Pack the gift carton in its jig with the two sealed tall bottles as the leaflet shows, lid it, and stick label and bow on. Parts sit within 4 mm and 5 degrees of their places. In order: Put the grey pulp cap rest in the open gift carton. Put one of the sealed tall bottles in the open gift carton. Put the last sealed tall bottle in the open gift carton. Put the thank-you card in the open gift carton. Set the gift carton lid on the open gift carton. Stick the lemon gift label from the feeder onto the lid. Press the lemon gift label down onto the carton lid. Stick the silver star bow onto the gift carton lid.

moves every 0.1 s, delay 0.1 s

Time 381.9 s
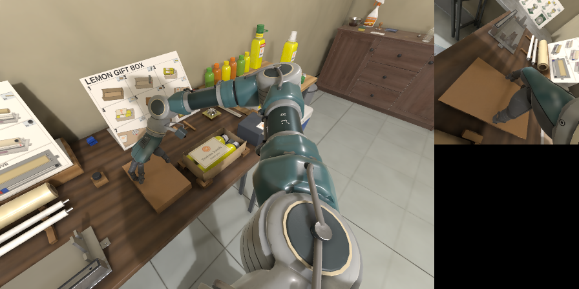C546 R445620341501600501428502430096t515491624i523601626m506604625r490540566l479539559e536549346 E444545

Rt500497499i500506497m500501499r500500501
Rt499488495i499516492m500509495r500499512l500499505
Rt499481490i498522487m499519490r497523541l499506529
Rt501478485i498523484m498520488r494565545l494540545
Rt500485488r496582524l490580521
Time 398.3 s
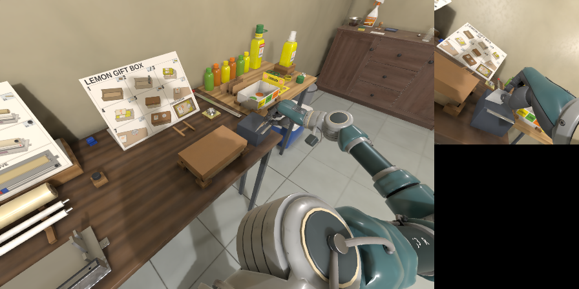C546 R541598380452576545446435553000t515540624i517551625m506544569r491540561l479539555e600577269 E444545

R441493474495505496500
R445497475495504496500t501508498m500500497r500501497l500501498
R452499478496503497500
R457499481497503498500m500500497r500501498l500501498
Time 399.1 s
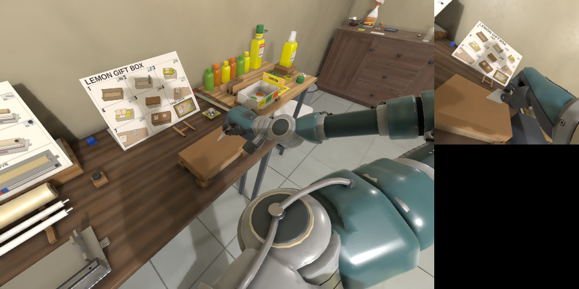C546 R503596363464585538447448567000t515540624i517551625m506544563r490541557l478541551e592521295 E444545

R455505480496504496500e459474549
R463505482497503497500m500501500r499501499e461481542
R473504487497502498500e468487530
R485502493e481493517
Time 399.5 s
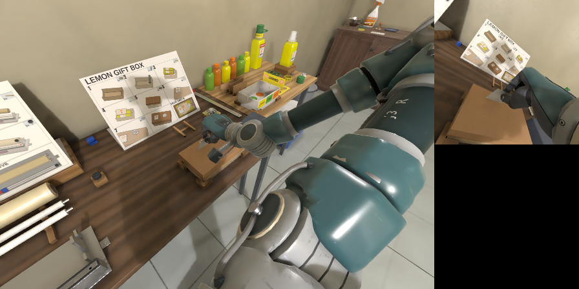C546 R488599356470589535448454572000t515540624i517551625m506545563r490542556l478542551e577513311 E444545

hold
R499499498
hold
hold
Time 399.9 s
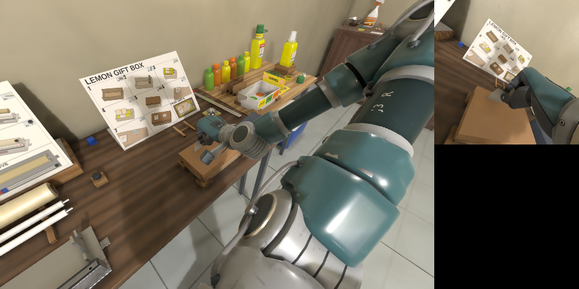C546 R486599355470589535448454572000t515540624i517551625m506545563r490543556l478542551e574512313 E444545

hold
R500500499
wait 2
R496491503e488484499
R492483507e474467498
R487475511e461455495
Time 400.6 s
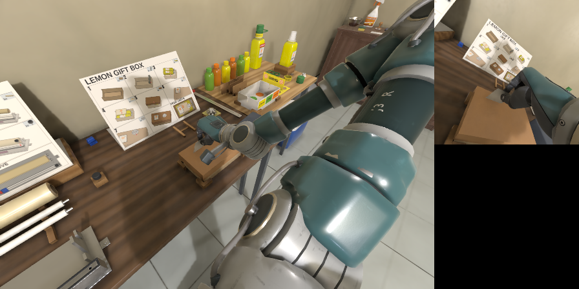C546 R486597356469589535448454572000t515540624i517551625m506545563r490543556l478542551e569505313 E444545

R485472513e459456491
R486475512e465465489
R489481508e476478491
R495489504e489490495
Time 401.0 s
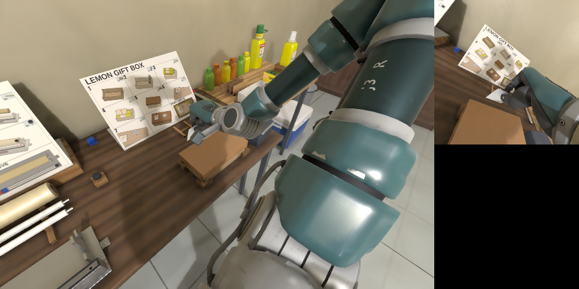C546 R481587361470589535448454572000t515540624i517551625m506545563r490543556l478542551e555490309 E444545

R499495501
hold
hold
hold
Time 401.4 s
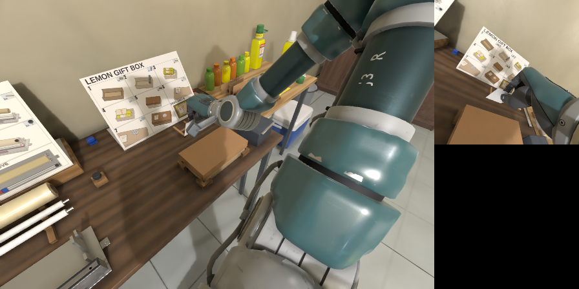C546 R480585362470589535448454572000t515540624i517551625m506545563r490543556l478542551e554489308 E444545

hold
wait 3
R501499499500494500500
R501499499500487500500
R502499500500480499500
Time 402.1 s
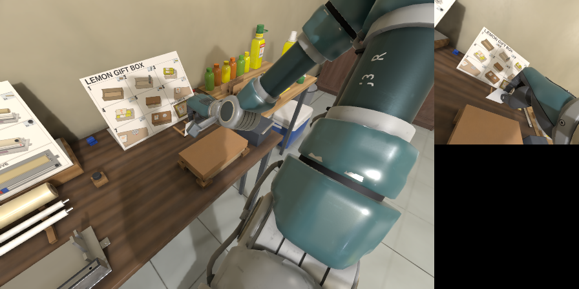C546 R480585362468589533444454569000t515540624i517551625m506545563r490543556l478542551e560492308 E444545

R502500500499477499500
R502500500499479499500
R501500500499483499500
R500500500500486499500
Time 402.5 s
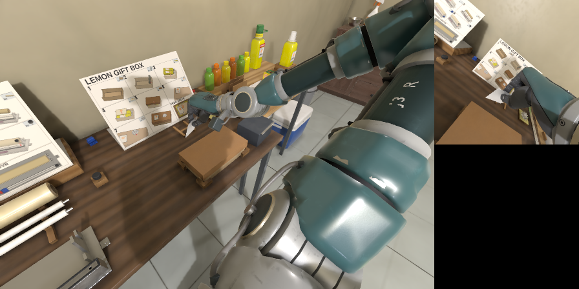C546 R480585362461589522426455550000t515540624i517551625m506545563r490543556l478542551e579511307 E444545

R499500500500487499500
R499500500500486499500e524565504
R499500500500483499500e514558507
R498499499499481499500
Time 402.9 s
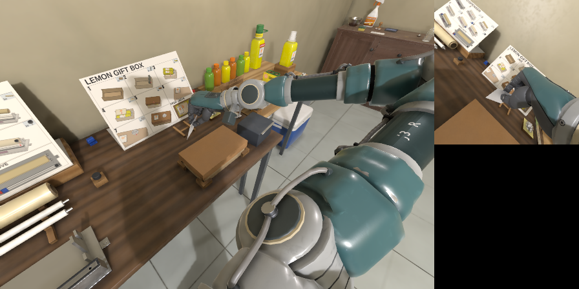C546 R480585363458590514417456535000t515540624i517551625m506545563r490543556l478542551e589535308 E444545

R497499499498481495500
R498500499496484490500
R498502499495494484500e486499518
R498503498495505479500
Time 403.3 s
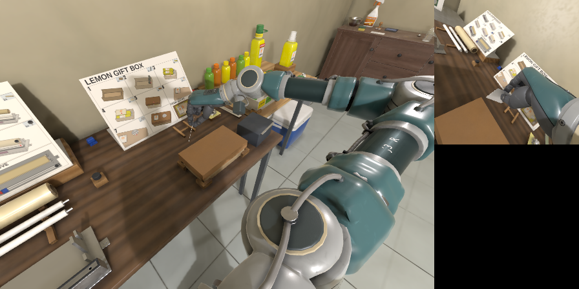C546 R480586362465594500407465515000t515540624i517551625m506545563r490543556l478542551e585541315 E444545

R498504497496513478500
R499506496497517480500
R501508496501519490500
R504510495505520501500
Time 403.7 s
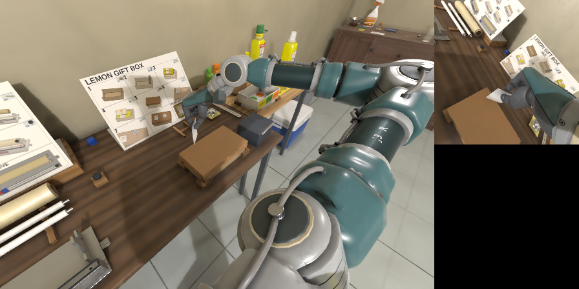C546 R481589361493600498406494533000t515540624i517551626m506545563r490543556l478542551e581536319 E444545

R506510493508519509500
R506510492509518511500
R505511491508516511500e513505484
R504511492508516511500e516525487
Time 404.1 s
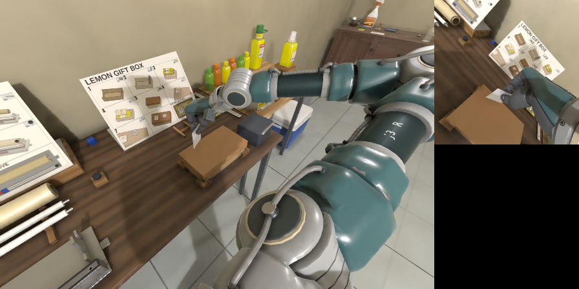C546 R483594360484598512419480555000t515540624i517551625m506545563r490543556l478542551e585531311 E444545

R504511493508516512500t502509497i501494498r500501500e517536488
R504511494509517512500
R502510494508516511500
R501508495506513508500
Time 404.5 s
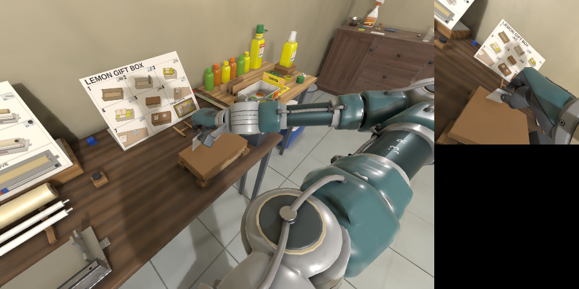C546 R484598358472592528439461569000t515541624i517552626m506545563r490543556l478542551e591546307 E444545

R501505497504508505500
hold
hold
hold
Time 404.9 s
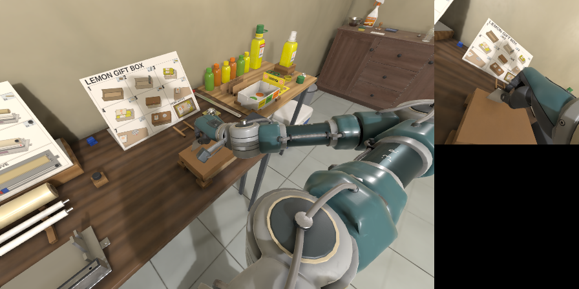C546 R484600358470589535448454572000t516541624i517552626m506545563r490543556l478542551e591549307 E444545

hold
hold
hold
R498500500
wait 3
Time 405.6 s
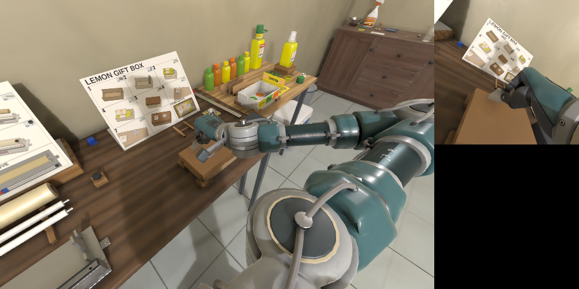C546 R484600358470589535448454572000t516541624i517552626m506545563r490543556l478542551e591549308 E444545

R498502500
R497504502499500500500
R496506503
R496506503
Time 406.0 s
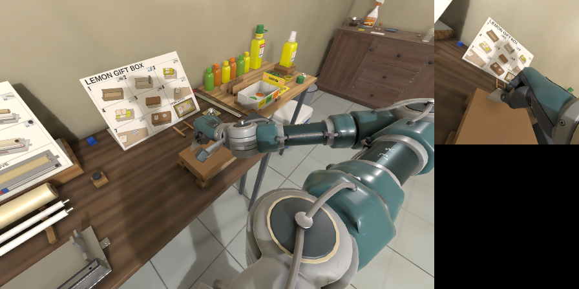C546 R483601359470589534448455573000t516541624i517552626m506545563r490543556l478542551e590550309 E444545

R497507501
R499507500
R503507496
R507506492
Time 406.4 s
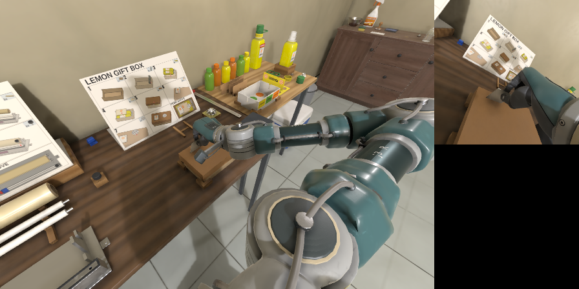C546 R483604359470589534448455573000t516541624i517552626m506545563r490543556l478542551e590550310 E444545

R509507489
R509509489
R508512490
R507514492
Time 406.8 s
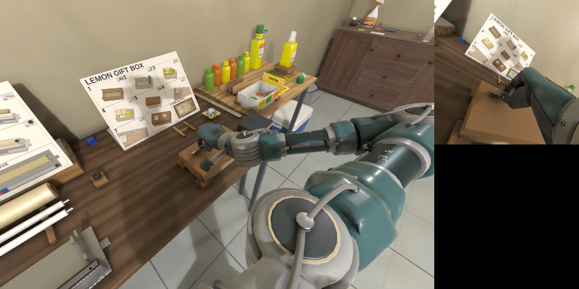C546 R487608355470589534448455573000t516541624i517552626m506545563r490543556l478542551e592551306 E444545

R505514493
R504514494499500500500
R502512496
R500509499
